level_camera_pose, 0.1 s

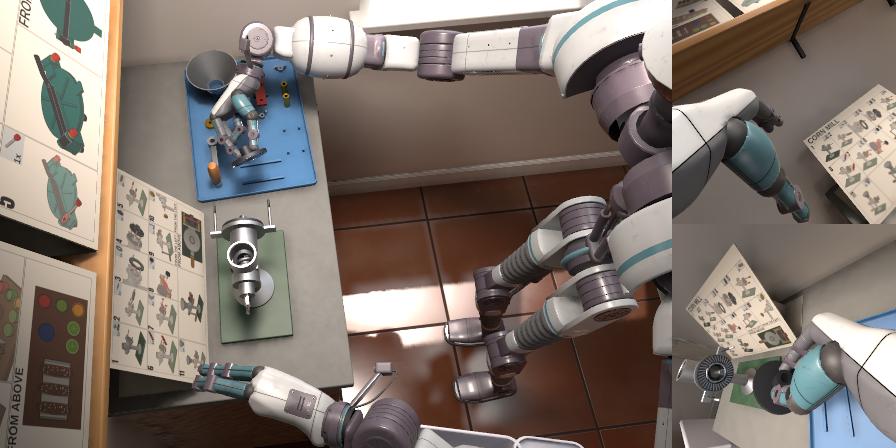R -205 1218 797, 38 30 -88, -88 40 -24, 10, tips 23 37 153, 24 78 155, 9 56 79. L -142 1009 203, -62 77 17, 74 64 -20, 119, tips 21 14 152, 30 -130 154, 6 -130 154. Base. Camera 2225, 0 90 44, 100 0 0
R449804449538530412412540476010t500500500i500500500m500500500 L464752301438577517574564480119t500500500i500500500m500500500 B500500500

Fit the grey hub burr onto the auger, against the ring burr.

R449803443536521409417552479000t505524492i504474490 L465752301
